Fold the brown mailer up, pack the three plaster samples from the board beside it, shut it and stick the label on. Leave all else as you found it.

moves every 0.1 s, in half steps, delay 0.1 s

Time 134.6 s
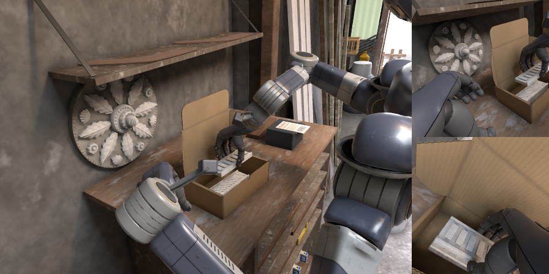C525 R510611441495600494425501566045t514517624i521577626m504577626r488577622l473574609e575557493 L481596381525582552545538419056t515489625i521418625m504418625r487417622l473415609e525617301

hold
hold
hold
R500534504t501521496i500488498r500496499
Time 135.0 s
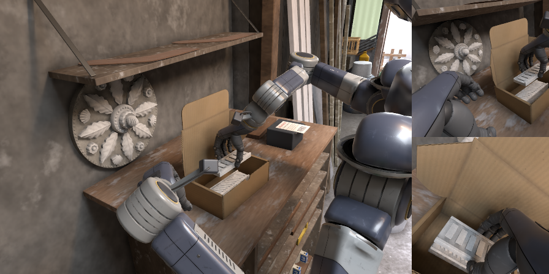C525 R510611441495600493425500566045t515517624i521577626m504577626r488577622l473574609e575557494 L481596381525582552544538419056t515489625i521418625m504418625r487417622l473415609e525617301

R497566507t502532491i500483496m501491497r500495499
R498566506t503534490i499482496r500494499e495532502
R500550504t503536489i499480495m500489497l500499500e497518501
R502540501
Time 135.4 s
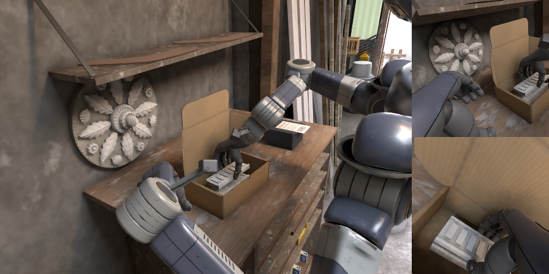C525 R509625442495600493425500566044t515518624i520577625m504577625r488576622l473574609e574564494 L481596381525582552544538419056t515489625i521418625m504418625r487417622l473415609e524617301

R503532499t501527493i500485497m500492498r500496499
R502518501t500509499i500495500m501497500r500499500
Rt500499500i500501500m501501500r500501500l500502500
Rt500498500i500502500m500503500r500503500l500503500
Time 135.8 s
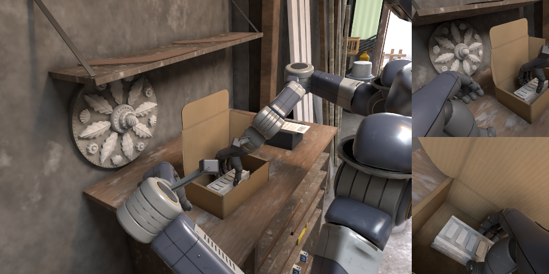C525 R509629442494600493425500566046t516516624i520577626m504577625r487577622l473573609e574566494 L481596381525582552544538419056t515489625i521418625m504418625r487417622l473415609e524617301

Rt500498500i500503500m500504500r500504500l500505500
Rt500497500i500504500m500504500r500505500l500505500
Rt500494500i500505500m500504500r500505500l500507500
Rt500495500i501503500l500508500
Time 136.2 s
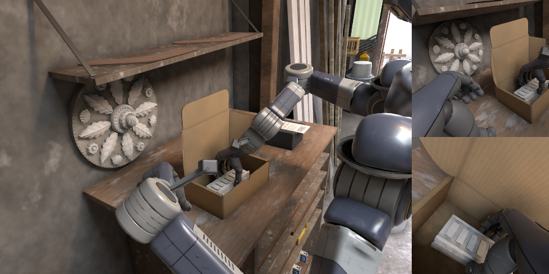C525 R509630442495600493425500566057t515511624i520583626m504583625r487583622l473582609e573567494 L481596381525582552544538419056t515489625i521418625m504418625r487417622l473415609e524617301

Rt500498500
hold
R504490500
R505452498
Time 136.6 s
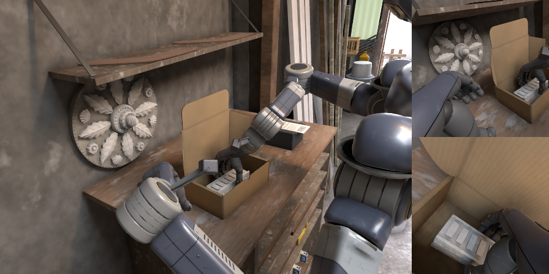C525 R509628442495600493425500566058t515510624i521583626m504583625r487584622l473586609e574566494 L481596381525582552544538419056t515489625i521418625m504418625r487417622l473415609e524617301

R508412497t500505500i500496500m500496500r500496500l500495500e507456499
R514396497504498502500t500513500i500488500m500488500r500488500l500487500e512444498
R519394502505494504500i500488500m500488500r500488500e520444500
R524396506508492506500t500504500i500498500m500499500r500494500l499496500e529440504
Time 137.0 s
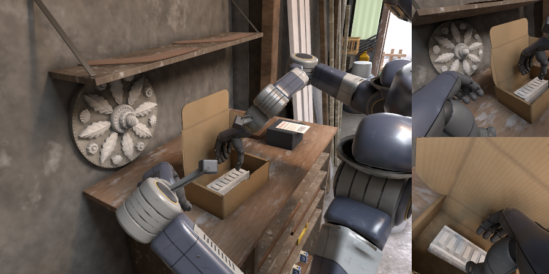C525 R511608442493600495424498565038t515520625i521573626m504573625r487574622l473575609e577555494 L481596381525582552544538419056t515489625i521418625m504418625r487417622l473415609e524617301

R530398511514490508500t501514497i500493498m500497499r500497500l499498500
R534398512516488509500t499500500i500498500m500499500l500498500e529468508
R531398513514488508500t500508498i500493499m500495499e515500511
R531400513514490508500t499496501i500500501m500498501e506508507
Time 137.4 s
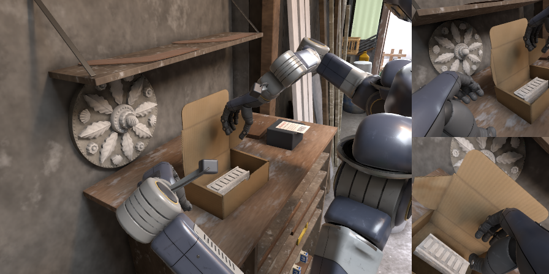C525 R518582445486599506419485556027t515527623i521568625m504570625r487571622l473572609e582548496 L481596381525582552544538419056t515489625i521418625m504418625r487417622l473415609e524617301

R529408513514490508500t500505499i500498499m500499500e499508502
R518444508t500496501i500502500e497506501
R507482505e497506501
R502498501500500500500i500502501
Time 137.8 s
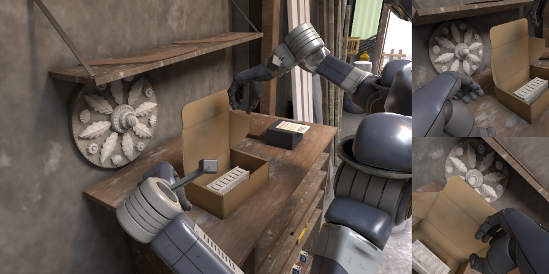C525 R521572446483598511417480552030t515524624i521569625m504570625r487571622l473572609e583549496 L481596381525582552544538419056t515489625i521418625m504418625r487417622l473415609e524617301

R502500501
hold
Re489518500
Re476536496
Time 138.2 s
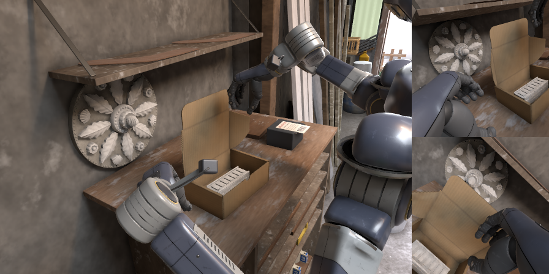C525 R521572446483598511417480552031t515524624i521570626m504570625r487571622l473572609e582550496 L481596381525582552544538419056t515489625i521418625m504418625r487417622l473415609e524617301

Re475536493
hold
hold
hold
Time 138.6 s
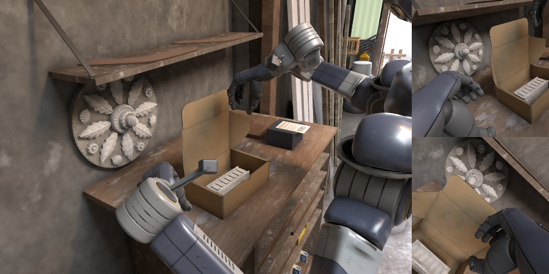C525 R521572446483598511417480552031t515524624i521570626m504570625r487571622l473572609e578555495 L481596381525582552544538419056t515489625i521418625m504418625r487417622l473415609e524617301

B499503497
B494513485
B488526469
B483537457
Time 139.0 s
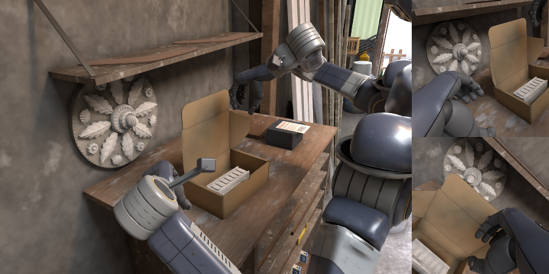C525 R524572446483598511420480556031t515524624i521570626m504570625r487571622l473572609e583555491 L480596382528582550540537416056t515489625i521418625m504418625r487417622l473415609e520617299

B482540455
B485534461
B491520476
hold
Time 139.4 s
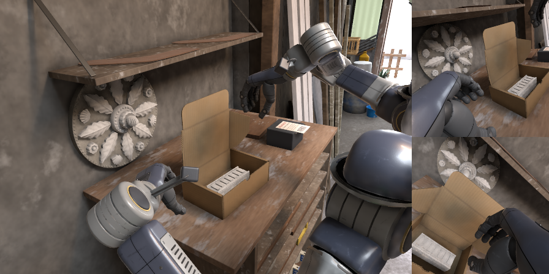C525 R528572436485598514427479565031t515524624i521570626m504570625r487571622l473572609e593555477 L478596378534581547531538413056t515489625i521418625m504418625r487417622l473415609e509617295

hold
hold
hold
hold
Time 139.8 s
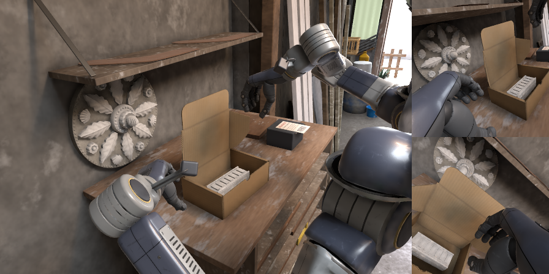C525 R529572440485598513427480565031t515524624i521570626m504570625r487571622l473572609e593555478 L479596381533582547531537412056t515489625i521418625m504418625r487417622l473415609e509617295

hold
hold
hold
hold
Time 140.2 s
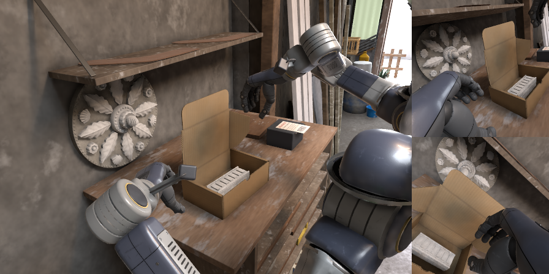C525 R529572439485598514427480565031t515524624i521570626m504570625r487571622l473572609e593555478 L478596380533582547531538413056t515489625i521418625m504418625r487417622l473415609e509617295

hold
R487470521504500506500e525468502
R471442542509500510500e538454503
R467434551511500511500e519480502
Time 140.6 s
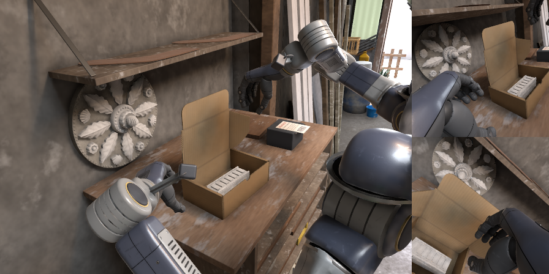C525 R525566443481597517427475564031t515524624i521570626m504570625r487571622l473572609e598549478 L478596380533582547531538413056t515489625i521418625m504418625r487417622l473415609e509617295

R462442553510500513500
R449462559507500509500
R439482561
R436496559
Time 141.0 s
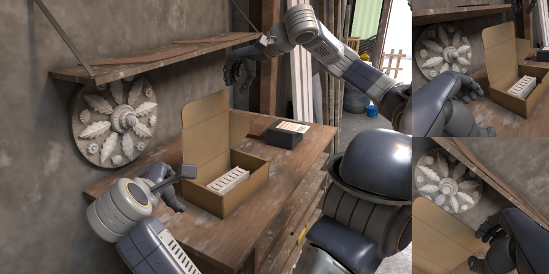C525 R514557456476595521429468563031t515524624i521570626m504570625r487571622l473572609e597550478 L479596380533582547531538413056t515489625i521418625m504418625r487417622l473415609e509617295

R439504557e487512499
R464504534
R492502509
hold
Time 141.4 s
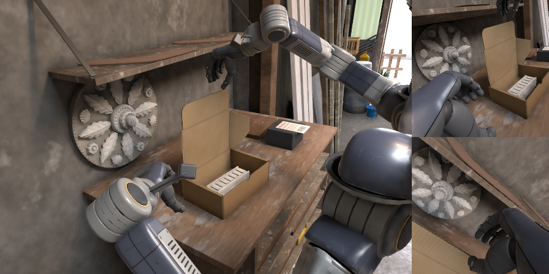C525 R505557464476595522429468563031t515524624i521570626m504570625r487571622l473572609e595551477 L478596380533582547531538413056t515489625i521418625m504418625r487417622l473415609e509617295

hold
hold
R502500501
R502514501501500503500
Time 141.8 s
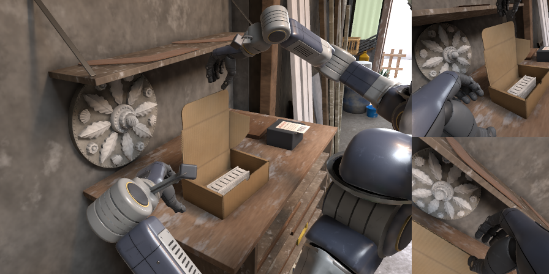C525 R505558464475594522429467562031t515524624i521570626m504570625r487571622l473572609e595551478 L479596380533582547531538413056t515489625i521418625m504418625r487417622l473415609e509617295

R503540499504500506500
R503558499506500507500
R502562501506500507500e513536514
R500558504506500507500e514532513
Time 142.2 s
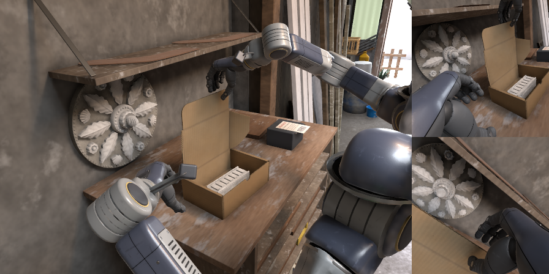C525 R504570465471592526431461561031t515524624i521570626m504570625r487571622l473572609e597558480 L479596380533582547531538413056t515489625i521418625m504418625r487417622l473415609e509617295

R498554506508500508500e511534511
R493550506507500509500e506532507
R492546509507500509500e507528505
R497534507510500513500t500496500i500504500m500504500r500504500l500504500
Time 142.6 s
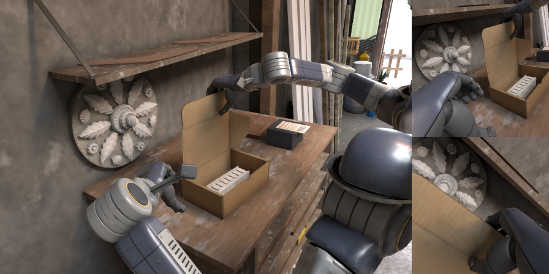C525 R503580466466589530433454559031t515524624i521570626m504570625r487571622l473572609e600565482 L479596380533582547531538413056t515489625i521418625m504418625r487417622l473415609e509617295

R505516498517500520500
R512504492522500525500
R515502491523500527500
R512502492523500527500t500495500i500506499m500504500r500504500l500505500
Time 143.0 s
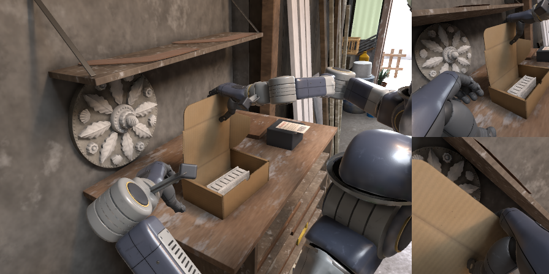C525 R503582466451576543443435550040t515519624i521574626m504574625r487575622l473576609e602570483 L479596380533582547531538413056t515489625i521418625m504418625r487417622l473415609e509617295

R509504493524500525500t500495500r500504500e506516502 Le501500503
R509506493522500525500t500495500i500505500e504514502 Le502500501
R509506495520500524500i500502500e502518501 Le499500502
R508508497520500524500e499520497
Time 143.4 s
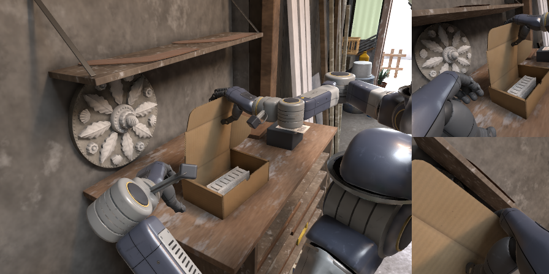C525 R505581464438557554457418538052t515512624i521581625m504578625r487578622l473581609e603573484 L479596380533582547531538413056t515489625i521418625m504418625r487417622l473415609e509617295

R505510498520500524500t500502500i500501500r500498500l500499500
R503510499519502521500t500501500r500499500
R502512501519502521500t501500500i500499500r500501500l500501500
R502514501517500520500t500498500i500501500m500502500r500503500l500502500
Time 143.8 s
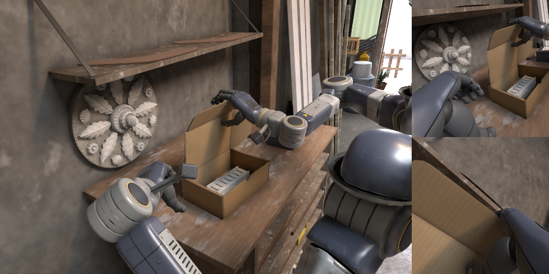C525 R506582463430537561473407524052t515513624i521582625m504578625r487578622l472581609e602578483 L479596380533582547531538413056t515489625i521418625m504418625r487417622l473415609e509617295

R502514501516500518500t500496500i500502500m500503500r500504500l500503500
R501514503516502518500t500495500i500504500m500505500r500504500l500504500e489512495
R501514503516502518500t500495500i500503500r500504500e487510495
R499514502513502516500t500492500i500507500m500508500r500510500l500512498
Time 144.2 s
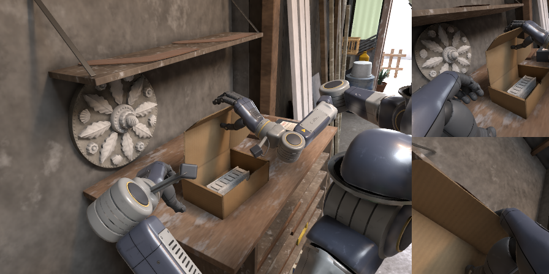C525 R506583463426522564483402514061t514508624i521586625m504582625r487583622l472586609e601580482 L479596380533582547531538413056t515489625i521418625m504418625r487417622l473415609e509617295

R498516504510502513500t501491500i500510500m500510500r500511500l500511497
R498516504509500508500t501494500i500510500l501506498
R497516503506500507500t500498500l502500500
R497518503504502506500t500495500i500504500m500506500r500505500l501504498
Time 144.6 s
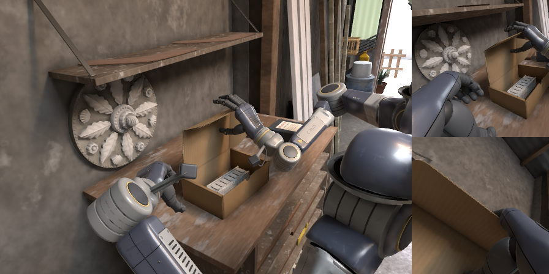C525 R506586464425513565490401508080t515500624i521598625m504592625r487594622l473596606e600583482 L479596380533582547531538413056t515489625i521418625m504418625r487417622l473415609e509617295

R497518503504502506500t500492500i500504500m500509500r500508500l501505497
R497520503l501506496
R496522505m500504500l500506497
R496522505500502500500
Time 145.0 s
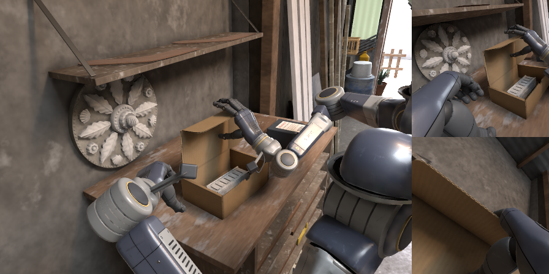C525 R505589464425510565492401507093t515492624i521601625m504601625r487601622l473601604e599586481 L479596380533582547531538413056t515489625i521418625m504418625r487417622l473415609e509617295

R496522505499502497500l499504498e493504497
R498522506497502497500t500496499i500504499m500505500r500505500l499505497
R498518506
R496518505497502497500i499504499l500502499
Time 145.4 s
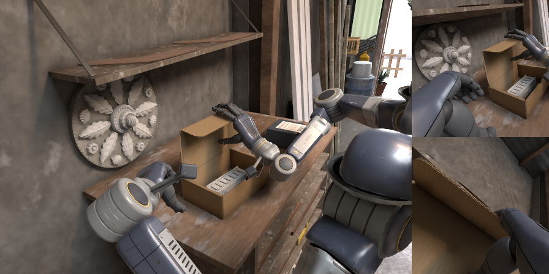C525 R504594465425513565490401508096t515490623i521605624m504605625r487605622l472608600e598587480 L479596380533582547531538413056t515489625i521418625m504418625r487417622l473415609e509617295

R496516505495500496500i499501500
R498510506497500497500i499501500
hold
Ri500498500
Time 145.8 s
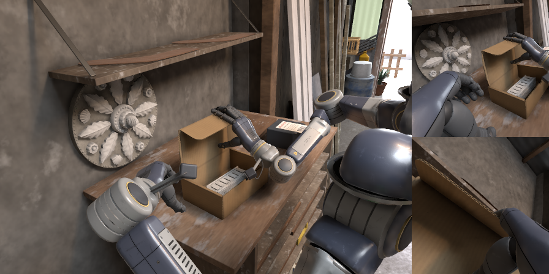C525 R504596465425516565488401510096t515488623i520608623m504606625r487606622l472609599e599588480 L479596380533582547531538413056t515489625i521418625m504418625r487417622l473415609e509617295

Rl500498501
Ri501497500
Ri501496501l500497502
R502498501498502499500t500507501i500492503m500496500r500497500l500497502 L502498501
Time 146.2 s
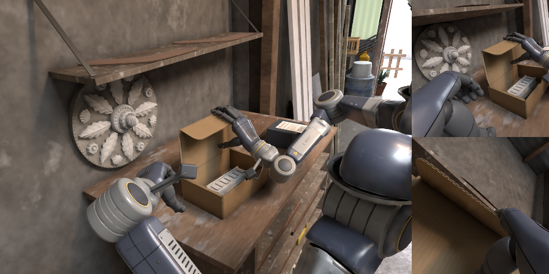C525 R504596465425516565488401510096t515488623i521606623m504606625r487606622l472607601e599588480 L479596380533582547531538413056t515489625i521418625m504418625r487417622l473415609e509617295

R515466489493502495500m500494500r500496500 L500498511503498499500
R534432476489500489500t500505501i500494502r500496500e516460513 L494498524505498498500
R546428469486498483500t500505501i500497500m500500501r500492500 L495496528505498498500
R549444467483496480500t500501500m500498500r500497500l501494504 L495496528505498498500
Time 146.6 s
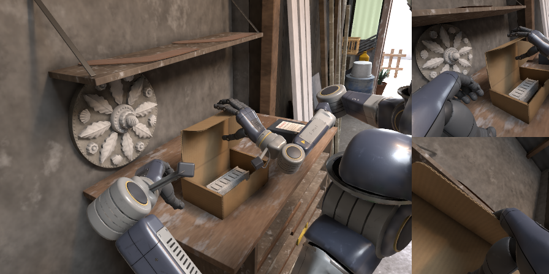C525 R510585460427527563480404518089t515496624i521599626m504601625r487600622l472604602e602582483 L477595384534580550533540414056t515489625i521418625m504418625r487417622l473415609e508618297

R551460467480494476500 L495496528507498499500
R553472468478492475500t500498500l500496502e525474508 L494496530507496499500
R553476468478492475500 L495496528505496498500
R552478470478492475500t500505500i500497500m500496500r500497500l500501500 L495498528505498498500
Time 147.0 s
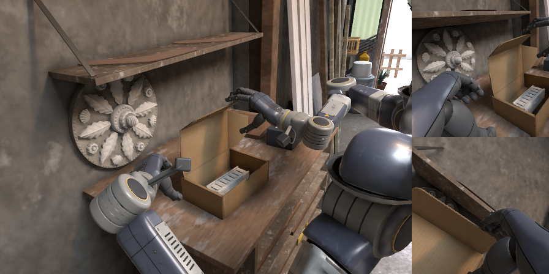C525 R521579453431550552461413532088t515495624i521598625m504599625r487599622l472599605e608577485 L476595391534577554535543417056t515489625i521418625m504418625r487417622l473415609e506619301

R549484482478490475500t500512500i500488500m500488500r500489500l500495503 L493496527507498499500
R545490497477488477500t500511500i500488500m500487500r500489500l501491504e560494512 L495496528507498499500
R538494512476484479500t500510500i500489500m500489500r500489500l500493503 L495496528505496498500
R533500525477480482500t500508500i500497500m500498500l500491502 L494496530505496498500e492498509
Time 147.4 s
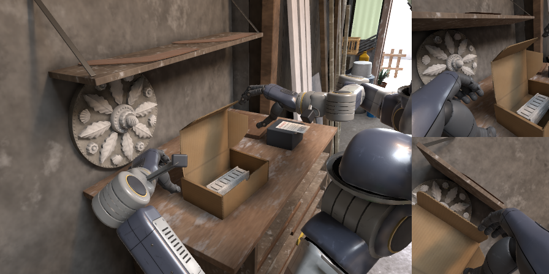C525 R530577451437570535443428541063t515507625i521585625m504585625r487587622l472592608e620576487 L474594398535574558537546419056t515489625i521418625m504418625r487417622l473415609e505619304

R530504532477478482500t500501500i500498500m500498500r500498500l500497501 L495496528505498498500
R529504534477478482500t500504500i500497500m500498500r500498500l500496500 L495496528507498499500
R526504535475480483500t501514499i500491500m500494500l500500499 L493496527507496499500
R526506537474480485500t500502500i500499500m500499500l500500499 L493498527505496498500
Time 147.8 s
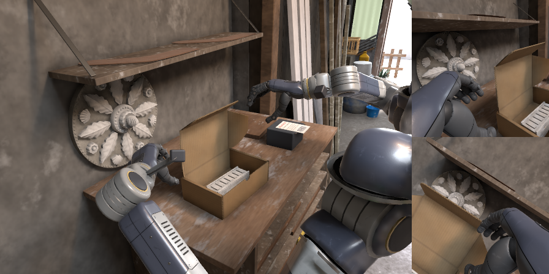C525 R537579458445583509426447542046t516518624i521578626m504581625r487583622l473582611e644581484 L472593405535570563540549423056t515489625i521418625m504418625r487417622l473415609e503620307

R528512540477478492500t500496500l499502498e579534468 L493498527505496498500
R530516547478476500500i500504500l499503498 L493496527507498499500
R529522554479474508500 L495496528507498499500
R525526559479474513500 L493496527505496498500
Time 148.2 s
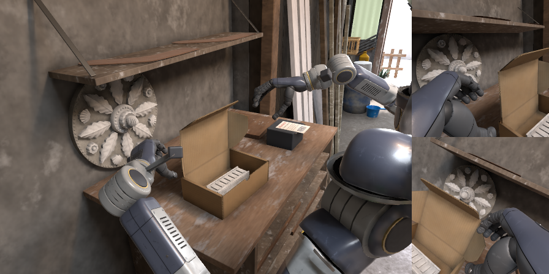C525 R543583469444581484420451536056t515511624i521582626m504582625r487583622l472585609e659592475 L470593412535566566543552426056t515489625i521418625m504418625r487417622l473415609e502620311

R522528560479476513500 L493498527505496498500
R519528558480476516500 L493498527507498499500
R501526553482478516500 L493498527507498499500
R479524550483484514500 L493496527505498498500
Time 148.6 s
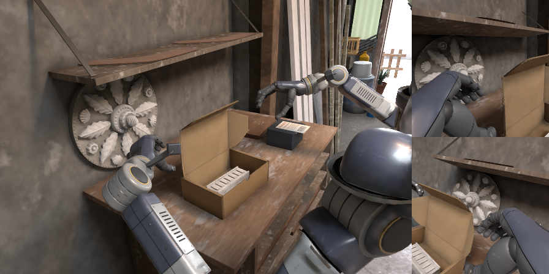C525 R546588480439571465421447531056t515511624i521582626m504582625r487583622l472585609e658609468 L468592418534563569544554429056t515489625i521418625m504418625r487417622l473415609e501621315

R447518543486494513500e446518514 L491496527505496498500
R419512533487502510500e440504524 L492496525507496499500
R405508529489506511500e431500525 L493498525507498499500
R408506528491508511500e430500520 L493498525505498498500
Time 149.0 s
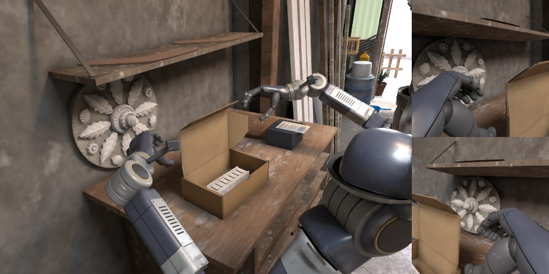C525 R527591489433560457426443537056t515511624i521582626m504582625r487583622l472585609e644612473 L466592425534559573547557432056t515489625i521418625m504418625r487417622l473415609e500621319

R443504517495506507500 L497496516503498497500
R481500503 L500496504503498499500
hold
hold
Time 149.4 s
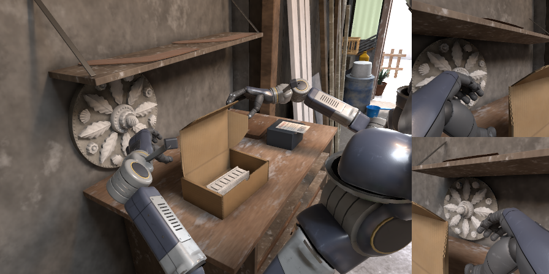C525 R522592491431558457428443539056t515511624i521582626m504582625r487583622l472585609e639612474 L466591427534558574548557434056t515489625i521418625m504418625r487417622l473415609e499621320

hold
hold
R501498498 L501500498
R500496496 L502498496
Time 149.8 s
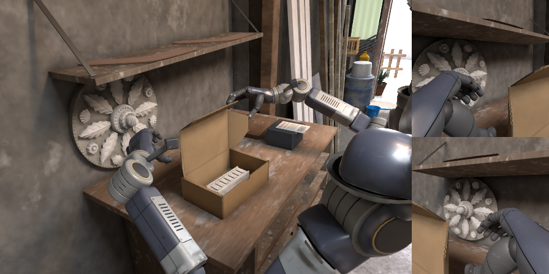C525 R522592491431558457428443539056t515511624i521582626m504582625r487583622l472585609e639612474 L465591427534558574548557434056t515489625i521418625m504418625r487417622l473415609e499621320

L502498496
hold
hold
R487500486 L512500514e497496503
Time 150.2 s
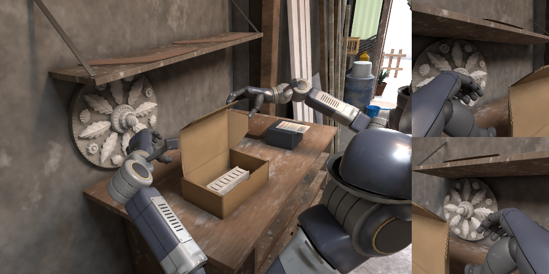C525 R521591490431558457428443539056t515511624i521582626m504582625r487583622l472585609e639612474 L466591427534558574548557434056t515489625i521418625m504418625r487417622l473415609e499621320

R473500471500498500500 L526500526e496496505
R478500460500496500500 L535500519500504500500
R491498455500492500500 L540498508500508500500
R498496454500488500500 L543498505500512500500
